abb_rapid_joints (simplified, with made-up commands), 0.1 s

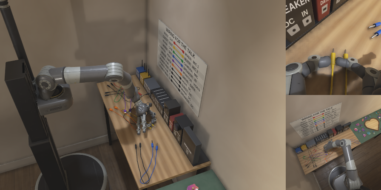R joints 24 79 33 94 83 -79 71, 665 -140 10, 33 -63 -70, -81 -57 12, 10, tips 0 -18 158, 30 125 157, 0 15 159, -30 124 157. Torso joints 925. Base. Camera 155 -1349 1382, 26 72 -64, 94 -35 -1
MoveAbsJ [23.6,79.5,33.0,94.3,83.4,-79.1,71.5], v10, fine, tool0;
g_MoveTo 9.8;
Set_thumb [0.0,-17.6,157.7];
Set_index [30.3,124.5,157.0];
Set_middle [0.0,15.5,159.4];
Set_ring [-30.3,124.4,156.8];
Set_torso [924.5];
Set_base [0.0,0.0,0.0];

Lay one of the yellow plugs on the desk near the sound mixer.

MoveAbsJ [23.6,79.6,33.0,94.3,83.1,-78.9,71.8], v20, fine, tool0;
g_MoveTo 1.3;
Set_thumb [0.0,-13.3,157.7];
Set_index [30.3,125.0,156.5];
Set_middle [0.0,12.2,159.5];
Set_ring [-30.3,125.1,156.4];
